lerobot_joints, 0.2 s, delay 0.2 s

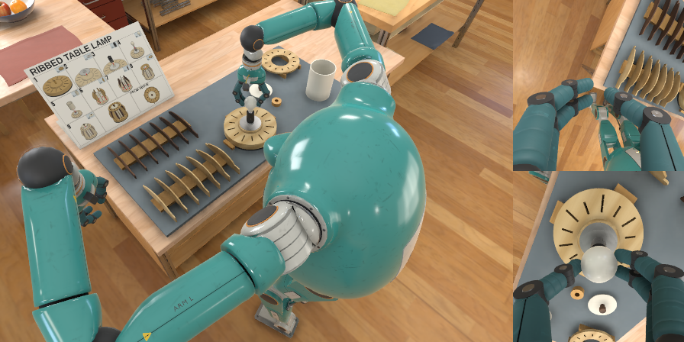R joints 73 79 -60 123 92 -86 41, 383 -260 164, 0 2 -100, 94 34 1, 37, tips 0 -28 145, 12 27 146, -12 27 146. L joints 53 87 -17 112 -80 93 -42, 427 335 296, 21 -19 -96, 10 -97 22, 12, tips 0 15 146, 12 -14 147, -12 -14 147. Torso joints 474. Base. Camera -58 484 953, 28 -51 -81, -86 -51 2
{"right_j1.pos": 73.4, "right_j2.pos": 79.1, "right_j3.pos": -60.4, "right_j4.pos": 122.8, "right_j5.pos": 91.6, "right_j6.pos": -85.7, "right_j7.pos": 40.9, "right_grip.pos": 29, "right_thumb_x.pos": 0.0, "right_thumb_y.pos": -27.5, "right_thumb_z.pos": 145.2, "right_index_x.pos": 11.5, "right_index_y.pos": 26.6, "right_index_z.pos": 146.1, "right_middle_x.pos": -11.5, "right_middle_y.pos": 26.7, "right_middle_z.pos": 146.5, "left_j1.pos": 52.8, "left_j2.pos": 86.6, "left_j3.pos": -17.4, "left_j4.pos": 112.4, "left_j5.pos": -79.6, "left_j6.pos": 93.3, "left_j7.pos": -41.6, "left_grip.pos": 10, "left_thumb_x.pos": 0.0, "left_thumb_y.pos": 15.4, "left_thumb_z.pos": 145.5, "left_index_x.pos": 11.5, "left_index_y.pos": -14.2, "left_index_z.pos": 146.6, "left_middle_x.pos": -11.5, "left_middle_y.pos": -14.2, "left_middle_z.pos": 146.6, "t1.pos": 474.5, "forward.pos": 0.0, "left.pos": 0.0, "turn_left.pos": 0.0}

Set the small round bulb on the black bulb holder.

{"right_j1.pos": 74.0, "right_j2.pos": 79.4, "right_j3.pos": -61.3, "right_j4.pos": 123.2, "right_j5.pos": 90.9, "right_j6.pos": -85.1, "right_j7.pos": 93.1, "right_grip.pos": 18, "right_thumb_x.pos": 0.0, "right_thumb_y.pos": -15.9, "right_thumb_z.pos": 142.1, "right_index_x.pos": 11.5, "right_index_y.pos": 19.9, "right_index_z.pos": 144.6, "right_middle_x.pos": -11.5, "right_middle_y.pos": 18.9, "right_middle_z.pos": 145.0, "left_j1.pos": 53.0, "left_j2.pos": 86.6, "left_j3.pos": -17.5, "left_j4.pos": 112.4, "left_j5.pos": -79.6, "left_j6.pos": 93.4, "left_j7.pos": -41.5, "left_grip.pos": 10, "left_thumb_x.pos": 0.0, "left_thumb_y.pos": 15.2, "left_thumb_z.pos": 145.3, "left_index_x.pos": 11.5, "left_index_y.pos": -14.1, "left_index_z.pos": 146.8, "left_middle_x.pos": -11.5, "left_middle_y.pos": -14.1, "left_middle_z.pos": 146.8, "t1.pos": 474.1, "forward.pos": 0.0, "left.pos": 0.0, "turn_left.pos": 0.0}
